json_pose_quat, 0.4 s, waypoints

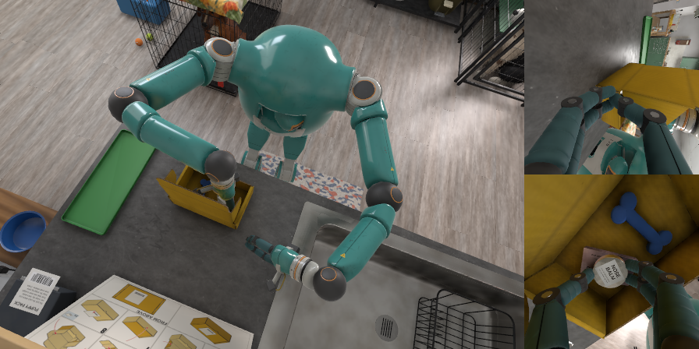R 468 -101 39, -3 -2 -100, -75 -66 3, 41, tips 0 -32 145, 12 26 147, -12 26 147. L 589 17 87, -26 -80 -53, -17 -51 85, 0, tips 0 5 144, 12 -3 146, -12 -3 146. Base. Camera 709 18 829, -40 -3 -92, -25 97 8
{"right": {"position": [0.468, -0.101, 0.039], "rotation": [0.014, 0.910, -0.414, -0.007], "gripper": 0.041, "thumb": [0.000, -0.032, 0.145], "index": [0.012, 0.026, 0.147], "middle": [-0.012, 0.026, 0.147]}, "left": {"position": [0.589, 0.017, 0.087], "rotation": [0.477, 0.864, -0.140, -0.075], "gripper": 0.000, "thumb": [0.000, 0.005, 0.144], "index": [0.012, -0.003, 0.146], "middle": [-0.012, -0.003, 0.146]}, "base": [0.000, 0.000, 0.000]}

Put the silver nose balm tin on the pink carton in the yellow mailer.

{"right": {"position": [0.468, -0.101, 0.032], "gripper": 0.026, "thumb": [0.000, -0.019, 0.142], "index": [0.012, 0.016, 0.145], "middle": [-0.012, 0.016, 0.145]}, "left": {"position": [0.589, 0.017, 0.088], "thumb": [0.000, 0.003, 0.144], "index": [0.012, -0.001, 0.145], "middle": [-0.012, -0.001, 0.145]}}
